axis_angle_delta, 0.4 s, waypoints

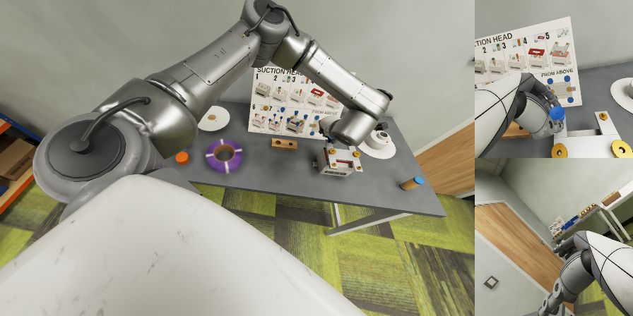R 378 -479 326, 94 30 -17, 31 -95 6, 104, tips 9 -10 133, 25 112 135, 7 113 135, -11 113 131. L 676 3 130, 30 -24 -93, -69 -72 -4, 20, tips 16 -33 134, 26 -70 135, 6 -67 135, -11 -47 60. Base. Head 38 57. Camera 110 41 620, 43 34 -83, 62 -79 0

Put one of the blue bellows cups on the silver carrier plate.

right position: 0.0 0.0 0.0; rotation: -0.79 -0.62 0.00 0.1
left position: 0.0 0.0 -0.1; gripper: 0.7; thumb: -0.1 -0.1 -0.1; index: -0.1 0.0 0.0; middle: 0.0 0.0 0.0; ring: 0.0 0.0 0.0
base: 0.0 0.0 0.0
head: -0.1 0.0
